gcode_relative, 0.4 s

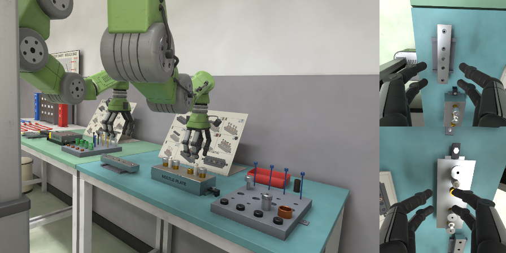R 525 -14 95, 1 1 -100, -100 -7 -1, 37, tips 18 -26 147, 18 26 147, -18 25 147, -18 -26 147. L 431 336 129, 0 0 -100, 100 0 0, 60, tips 18 38 147, 18 -38 147, -18 -38 147, -18 38 147. Base. Camera -198 -546 299, 78 62 -12, 63 -78 6

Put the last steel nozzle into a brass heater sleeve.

T1 G91 G1 X16.2 Y-100.1 Z-0.1 A-0.3 B0.5 C19.9 S36.9
T2 G91 G1 X0.0 Y0.0 Z0.0 A0.0 B0.0 C0.0 S60.2
